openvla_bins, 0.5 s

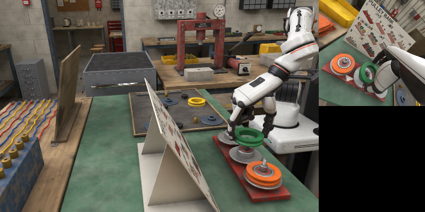R 284 88 790, 3 92 38, -99 7 -9, 56, tips 22 14 177, 21 119 178, 9 64 89, -14 60 80, -31 59 73. Base. Camera 501, -3 -93 -37

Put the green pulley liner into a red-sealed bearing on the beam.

128 136 131 128 128 128 77 128 128 128 128 128 128 128 128 128 128 128 128 128 128 128 128 128 128
